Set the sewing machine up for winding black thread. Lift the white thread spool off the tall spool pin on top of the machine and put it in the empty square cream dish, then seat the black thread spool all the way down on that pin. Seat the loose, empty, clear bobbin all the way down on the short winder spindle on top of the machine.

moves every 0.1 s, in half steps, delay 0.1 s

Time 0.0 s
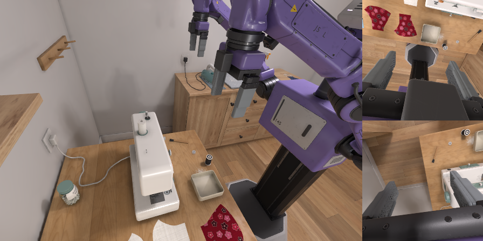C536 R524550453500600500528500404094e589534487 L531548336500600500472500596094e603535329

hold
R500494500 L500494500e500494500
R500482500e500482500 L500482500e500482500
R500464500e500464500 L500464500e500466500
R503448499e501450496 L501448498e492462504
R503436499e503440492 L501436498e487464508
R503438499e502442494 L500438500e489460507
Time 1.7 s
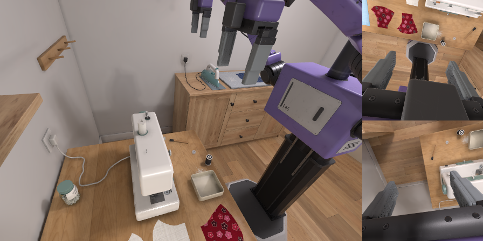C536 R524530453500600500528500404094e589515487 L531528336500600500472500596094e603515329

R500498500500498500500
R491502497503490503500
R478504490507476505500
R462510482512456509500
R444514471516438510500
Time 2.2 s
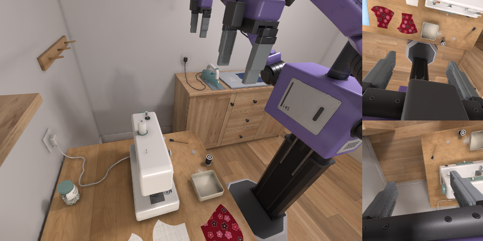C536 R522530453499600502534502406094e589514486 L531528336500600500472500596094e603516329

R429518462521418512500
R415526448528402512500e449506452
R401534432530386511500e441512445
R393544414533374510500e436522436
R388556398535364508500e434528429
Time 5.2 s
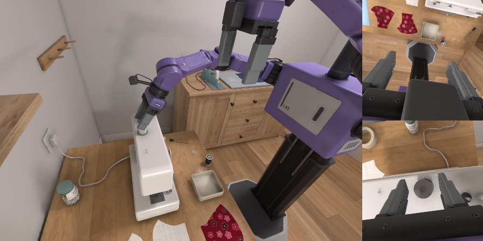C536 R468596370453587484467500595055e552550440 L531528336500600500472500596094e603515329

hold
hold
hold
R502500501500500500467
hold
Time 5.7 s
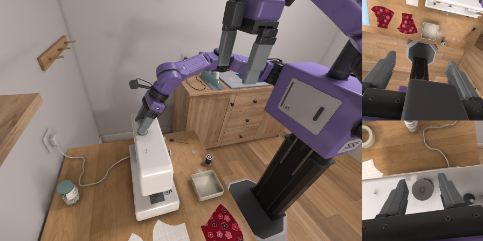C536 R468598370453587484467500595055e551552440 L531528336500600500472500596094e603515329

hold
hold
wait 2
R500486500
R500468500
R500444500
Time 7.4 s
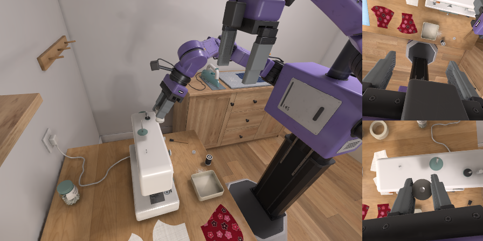C536 R488582366453586481462500592031e554540449 L531528336500600500472500596094e603515329

R599586480501492498500
R590596481499492497500
R587600483499490497500
R580602484500490500500
R578604484500492500500
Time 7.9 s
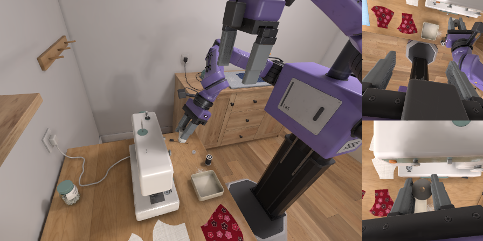C536 R509602362455587478456500590031e553545455 L531528336500600500472500596094e603515329

R578606484500492500500
R578606484501492498500e490548488
R578604484501490498500
R576604483500492500500
R576604485498492499500
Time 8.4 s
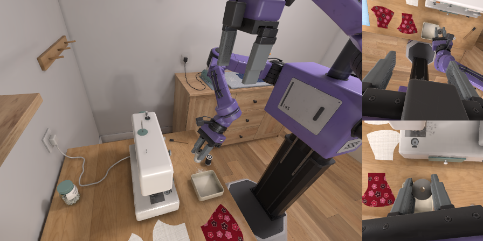C536 R527626358457587475450500587031e551555453 L531528336500600500472500596094e603515329

R573604486500492500500
R557600489
R539592491500494500500
R520574497
R509552499
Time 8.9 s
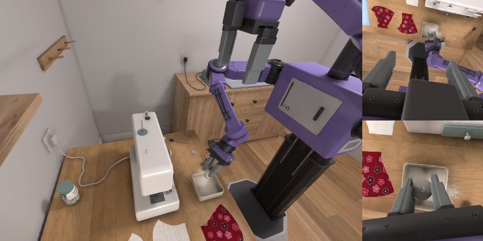C536 R540649355458587473446500584031e550566446 L531528335500600500472500596094e603515329

R504526499
R502510501
hold
hold
R500510500
R500524500
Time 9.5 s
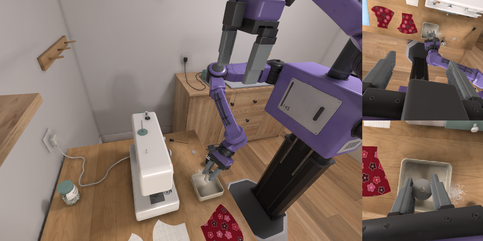C536 R541654355458587473445500584031e551570445 L531528336500600500472500596094e603515329

R500544500
R500554500
R500550500
R500538500
R502524501
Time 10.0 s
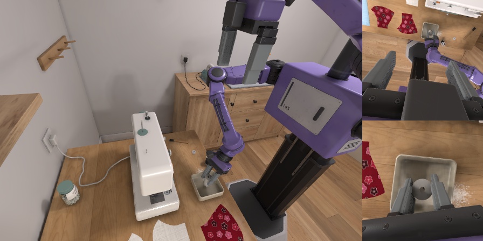C536 R540663355458587473446500584031e551576443 L531528336500600500472500596094e603515329

R499516502
hold
R500504500
hold
hold
R500502500500500500524
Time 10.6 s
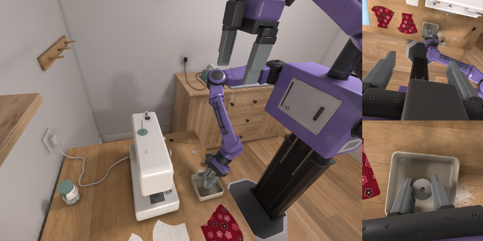C536 R540666355458587473446500584031e552578443 L531528336500600500472500596094e603515329

hold
hold
hold
R502492501
R502480501
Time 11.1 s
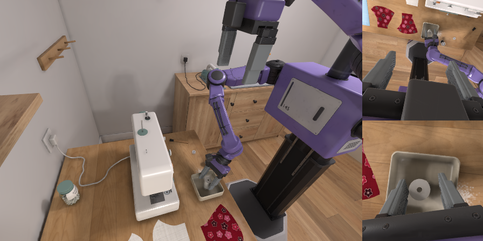C536 R540667355458587473446500584055e552578443 L531528336500600500472500596094e603515329

R500460500500502500500
R499440502500506500500
R502432511500508500500
R506442530500508500500
R512462555500510500500
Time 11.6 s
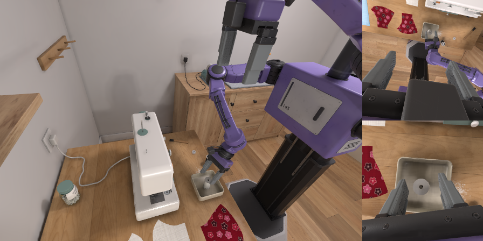C536 R541656357457587474448500586055e551572445 L531528335500600500472500596094e603515329

R517482583500512500500
R522494604500514500500
R524500615500516500500
R524502611502516501500
R522506597502514501500
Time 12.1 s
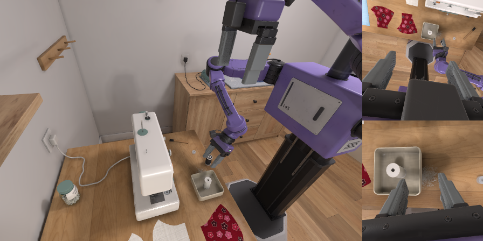C536 R545652377455586478457501590055e552567460 L531528336500600500472500596094e603515329

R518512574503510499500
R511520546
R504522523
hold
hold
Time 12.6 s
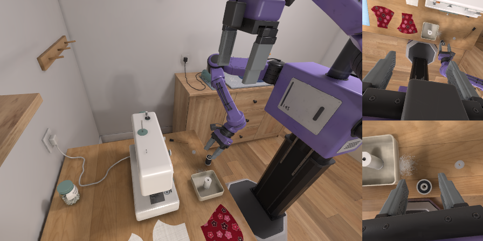C536 R548655390454587481462500593055e555567472 L531528336500600500472500596094e603515329

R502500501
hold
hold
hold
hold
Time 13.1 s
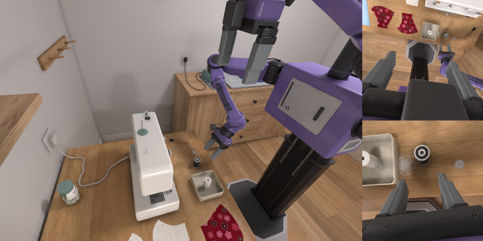C536 R548656390454587481462500593055e555567472 L531528336500600500472500596094e603515329

hold
R489500496500502500500
R475500493
R452502485500504500500
R437504481499506502500
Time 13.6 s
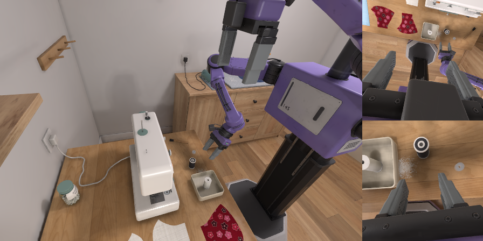C536 R546656390454587482463500593055e555567471 L531528336500600500472500596094e603515329

R433506480500506500500
R438508482500506500500
R456522486
R475538493
R490546498
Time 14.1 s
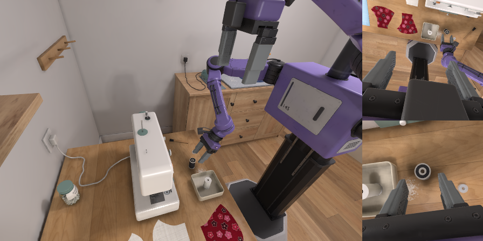C536 R532659385453587484467500594055e554568467 L531528336500600500472500596094e603515329

R498546499
R500536500
R500524500
hold
R502504501
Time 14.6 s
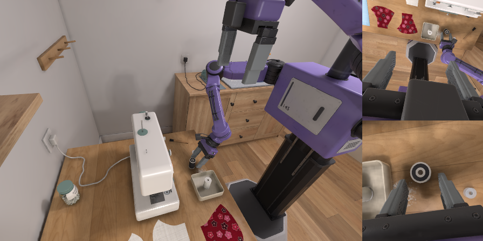C536 R532667385453587484467500594055e554574465 L531528336500600500472500596094e603515329

hold
R500500500500500500467
hold
hold
hold
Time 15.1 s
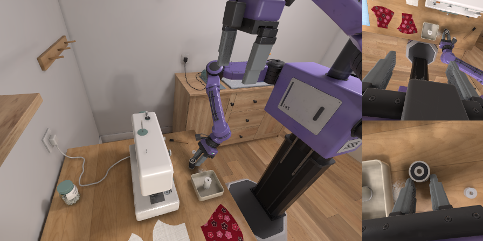C536 R532667385453587484467500594027e554574465 L531528336500600500472500596094e603515329

hold
R502500501500500500494
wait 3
R500486500
R500470500
R500446500
R500428500
R494404498
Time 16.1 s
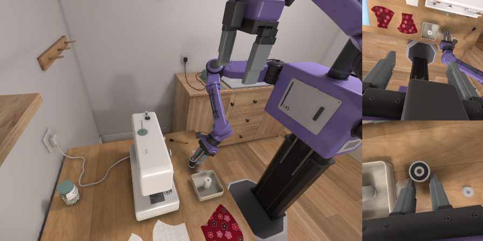C536 R532663385453587484467500594027e554571466 L531528336500600500472500596094e603515329

R487390495
R473384492e508446524
R463386491500500500500
R451390489
R447390487
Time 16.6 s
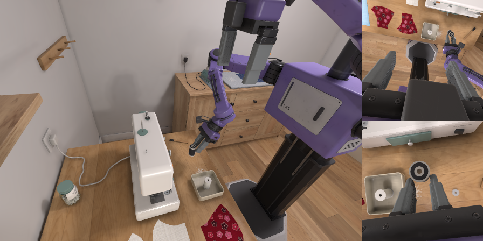C536 R528639384453587483467500594027e555559471 L531528336500600500472500596094e603515329

R443392486
R445392487
R445392487
R443392486
R440396485
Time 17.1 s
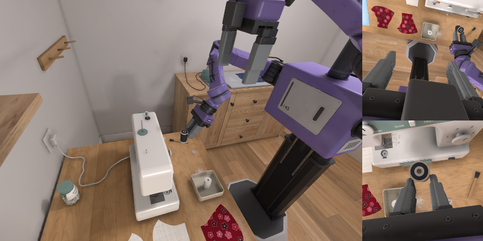C536 R515614382453587484467500594027e557549471 L531528336500600500472500596094e603515329

R433400484
R426406482
R420412480
R412420479
R406428479
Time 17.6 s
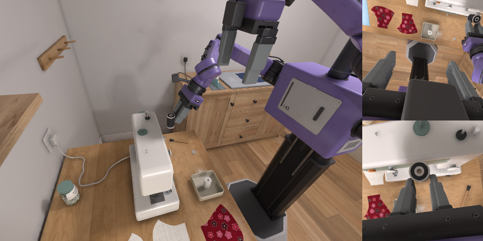C536 R500592378453587484467500594027e557541465 L531528336500600500472500596094e603515329

R398440476
R396452475
R403466475
R414478479
R437492486
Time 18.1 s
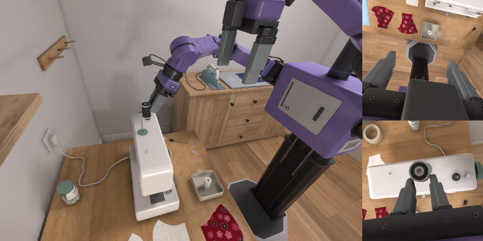C536 R477579372454587484467500594027e555539447 L531528336500600500472500596094e603515329

R458504491
R480508497
hold
hold
hold
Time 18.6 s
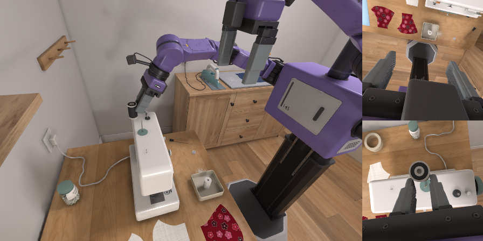C536 R468578370453587483467500594027e554542437 L531528336500600500472500596094e603515329

hold
R510502502
R521504506
R533506510
R534506512
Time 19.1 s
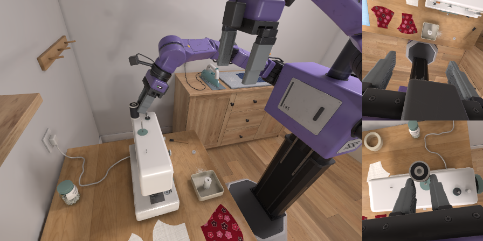C536 R470579371452586484467500594027e554541440 L531528335500600500472500596094e603515329

R526512510
R513516505
R504518501
R500518500
R500518500
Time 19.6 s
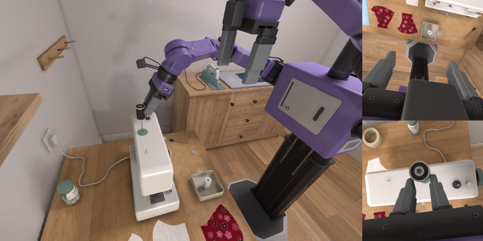C536 R475582372453587484467500594027e554541446 L531528336500600500472500596094e603515329

R502520501
R502522501
R502528501
R500542500
R500552500
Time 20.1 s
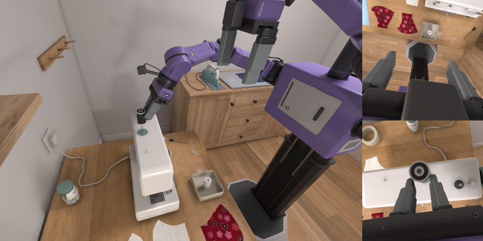C536 R475587372453587484467500594027e553543447 L531528336500600500472500596094e603515329

R500554500
R500544500
R500532500
R500520500
hold
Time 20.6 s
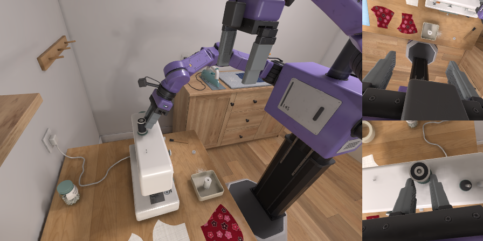C536 R475597372453587484467500594027e552547448 L531528336500600500472500596094e603515329

hold
hold
R500500500500500500523
hold
hold
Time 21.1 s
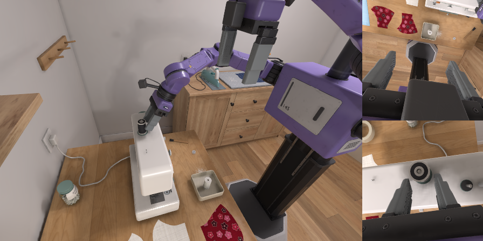C536 R475598372453586484467500594050e552548448 L531528336500600500472500596094e603515329

hold
R503498499
R508488501
R515474505
R528454512
R541442517
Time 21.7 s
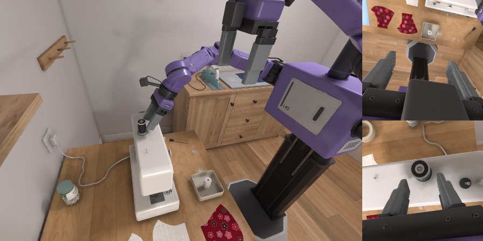C536 R476596373453586484467500594050e552547449 L531528336500600500472500596094e603515329

R557454529
R570480540
R581516553
R585544558e520514590
R585568560
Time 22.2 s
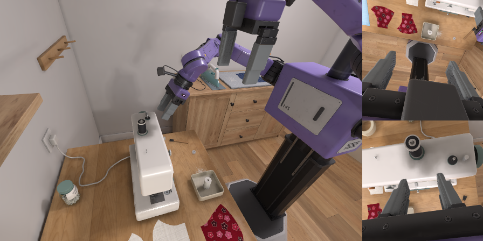C536 R491590381452586483467500594050e556541462 L531528336500600500472500596094e603515329

R581582557
R576592553
R572598547
R569604544
R563606542501500498492
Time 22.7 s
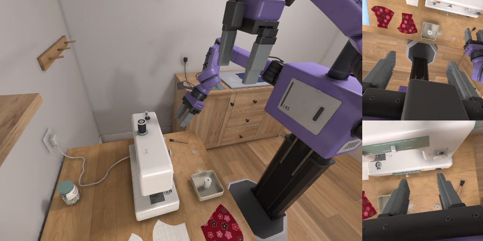C536 R508609393452586483467500594050e561548480 L531528336500600500472500596094e603516329

R562608541
R562606541
R562606541
R560606541
R555610537
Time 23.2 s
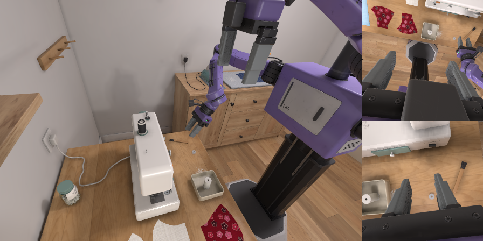C536 R522634403453586483467500594042e564557488 L531528336500600500472500596094e603516329

R547612530
R531608520
R517598511e493546489
R507574505
R501550503
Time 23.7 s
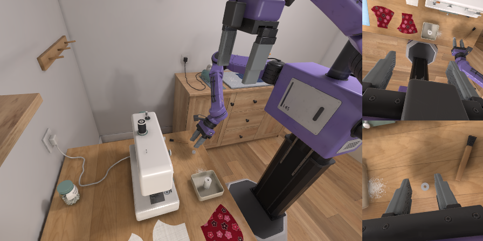C536 R530658408453587484467500594042e565567489 L531528336500600500472500596094e603515329

R500526500
hold
hold
hold
R500512500
R501526498
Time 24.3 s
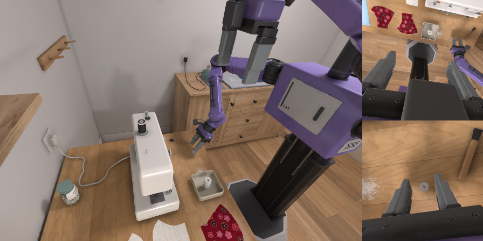C536 R530663408453587484467500594042e564571488 L531528336500600500472500596094e603515329

R501540496
R501542496
R501536498
R501526498
hold
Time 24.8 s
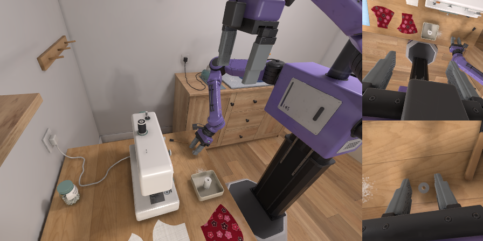C536 R530671408453587484467500594042e563575485 L531528336500600500472500596094e603515329

hold
hold
R500500500500500500467
hold
hold
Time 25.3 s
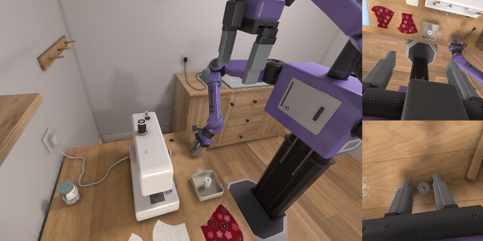C536 R530672407453587483467500594022e562575484 L531528336500600500472500596094e603515329

hold
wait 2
R500486500
R500470500
R500444500
R500422500
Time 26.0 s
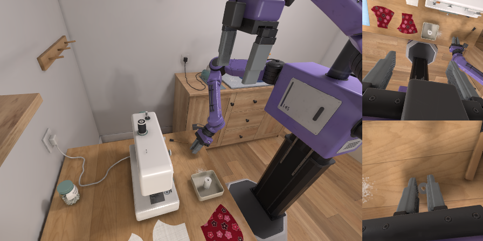C536 R530669408453587483467500594019e563574485 L531528336500600500472500596094e603515329

R496400499
R488386498
R474382495
R461384490
R450386486
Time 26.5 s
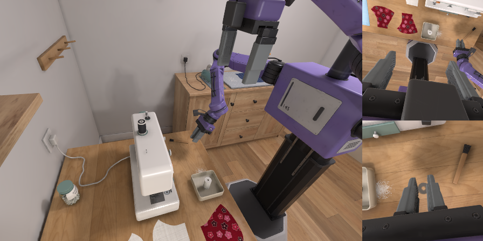C536 R528646407453586483467500594019e566564491 L531528336500600500472500596094e603515329

R443388486
R442388485e501464496
R443388486
R442390485
R438392484
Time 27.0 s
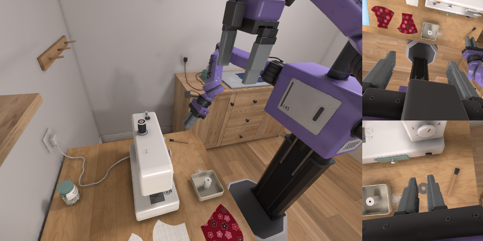C536 R515620404453587483467500594019e567554491 L531528336500600500472500596094e603516329

R430400481
R422406480
R410416478
R402428477
R392444474
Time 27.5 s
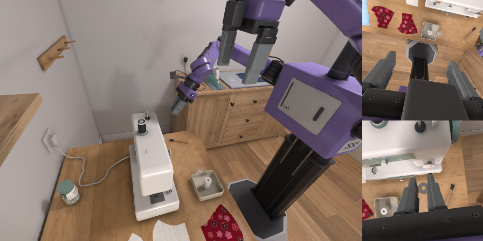C536 R497598400453587484467500594019e564546484 L531528336500600500472500596094e603516329

R389460472
R392478474
R406494477
R431514484
R455528490
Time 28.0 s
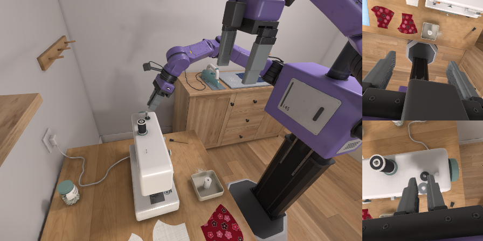C536 R474592394454587484467500594019e556544467 L531528335500600500472500596094e603516329

R478532496
R492526499
R500516500
hold
hold
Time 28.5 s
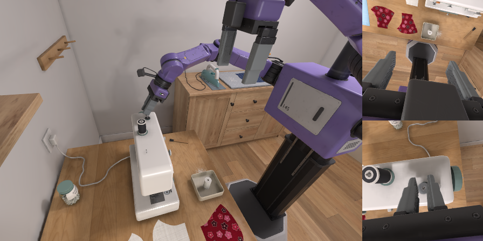C536 R470597393453587483467500594019e554547462 L531528336500600500472500596094e603516329

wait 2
R499504502
R499508502
R500512500
R500514500
R500514500
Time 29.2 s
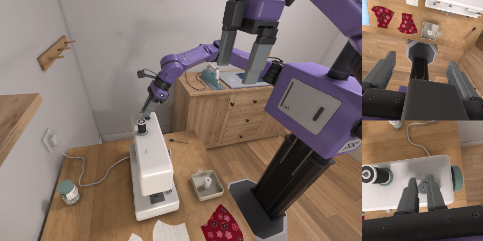C536 R470599393453587484467500594019e554548462 L531528336500600500472500596094e603516329

R502514501
R502512501
R500514500
R500514500
R500512500
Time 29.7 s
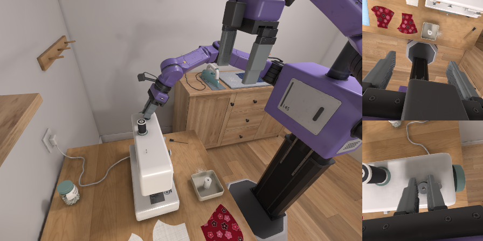C536 R470602393453587484467500594019e554549463 L531528336500600500472500596094e603516329

hold
hold
hold
R500502500500500500510
R500502500500500500505
R500502500
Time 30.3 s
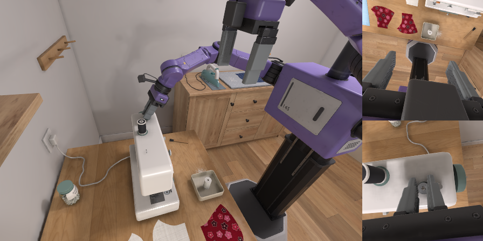C536 R470603393453586483467500594023e554549463 L531528336500600500472500596094e603516329

hold
R500498500
R500484500
R502468501
R511448504
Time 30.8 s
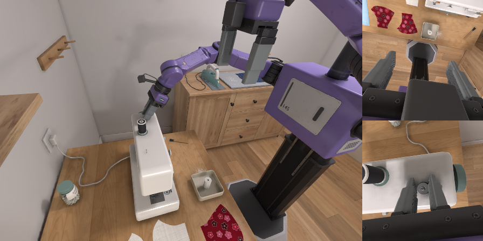C536 R470602393453586483467500594024e554549463 L531528336500600500472500596094e603516329

R525434507
R550426516
R572424524
R581430529
R577438528501500498540
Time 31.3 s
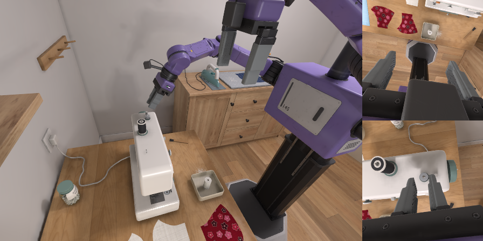C536 R477588395452586483467500594024e558542469 L531528335500600500472500596094e603516329

R558454521501500498540
R540470512501500498540
R521486506501500498532
hold
hold
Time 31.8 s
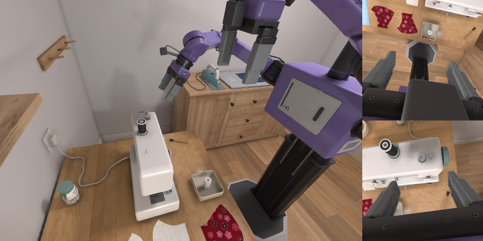C536 R490578400452586483467500594094e563538478 L531528336500600500472500596094e603516329

hold
hold
hold
hold
hold
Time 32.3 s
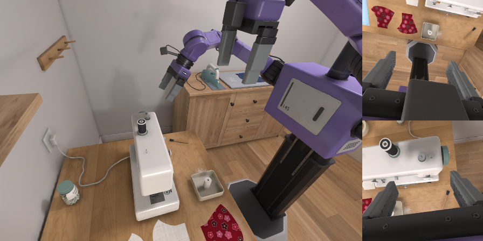C536 R490578400453587483467500594094e563538478 L531528336500600500472500596094e603516329

hold
hold
